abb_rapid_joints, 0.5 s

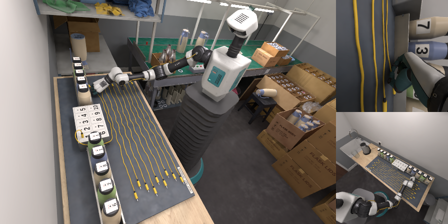R joints 19 40 68 30 -39 -45, 534 -618 17, 23 -60 -77, 93 36 0, 0, tips 18 39 105, 20 53 106, 7 44 65, -10 40 59, -21 40 53. Torso joints 427. Base. Camera 994 314 870, -62 -39 -68, -67 71 21
MoveAbsJ [18.7,40.1,68.0,30.4,-39.3,-45.3], vmax, fine, tool0;
g_MoveTo 0.0;
Set_thumb [17.8,39.0,104.9];
Set_index [19.5,53.1,106.1];
Set_middle [6.7,43.6,65.2];
Set_ring [-9.6,39.7,58.6];
Set_little [-21.1,39.6,53.1];
Set_torso [426.7];
Set_base [0.0,0.0,0.0];

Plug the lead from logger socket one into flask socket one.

MoveAbsJ [16.8,31.7,76.5,-0.6,-51.4,-13.7], vmax, fine, tool0;
Set_thumb [17.8,42.4,104.2];
Set_index [19.5,49.3,105.4];
Set_middle [6.7,44.1,63.2];
Set_ring [-10.5,41.9,56.4];
Set_little [-21.1,40.5,51.4];
